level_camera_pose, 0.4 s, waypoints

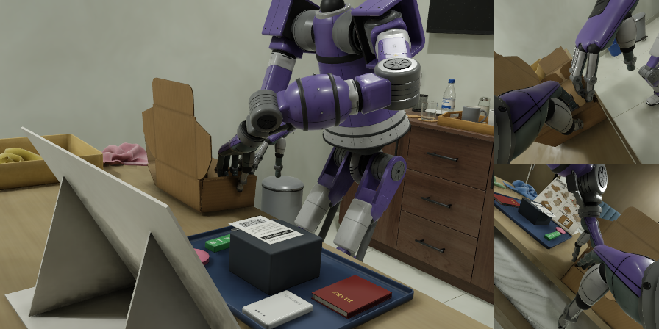R 58 342 1263, -16 97 -19, -64 -25 -73, 96, tips 15 -13 123, 20 106 124, 4 106 126, -13 106 121. L -7 356 1183, -1 100 0, 60 0 -80, 5, tips 15 -39 124, 21 -58 124, 4 -59 123, -12 -59 121. Base. Camera 417, 1 25 97, 100 -4 0
R515586566484597481436475427096t500500500i500500500m500500500r500500500 L498589546499600500560500420005t500500500i500500500m500500500r500500500 B500500500

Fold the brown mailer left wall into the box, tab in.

R515589566486598484436479426089t500501500i502486503 L499590546500600500560500420000t504483494i499507498m500504498r501504498
